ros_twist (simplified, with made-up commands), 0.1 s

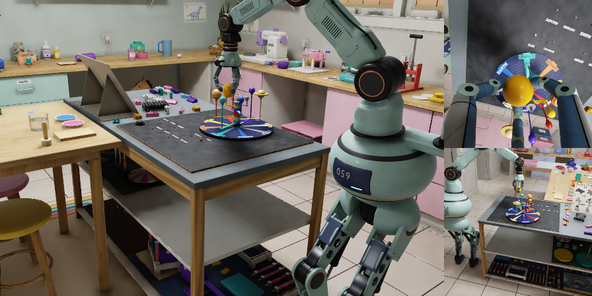R 109 -579 980, -1 1 -100, -21 -98 0, 47, tips 0 -31 146, 27 16 146, -28 16 146. Base. Camera 1121 776 1331, -55 -76 -34, -81 58 2

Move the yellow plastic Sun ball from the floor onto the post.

twist: {linear: {x: -0.188, y: -0.143, z: 0.071}, angular: {x: 0.00, y: 0.00, z: 0.00}}
gripper: {position: 0.033}
thumb: {thumb_x: 0.000, thumb_y: 0.000, thumb_z: 0.000}
index: {index_x: 0.000, index_y: 0.000, index_z: 0.000}
middle: {middle_x: 0.000, middle_y: 0.000, middle_z: 0.000}
cmd_vel: {linear: {x: 0.000, y: 0.000}, angular: {z: 0.00}}
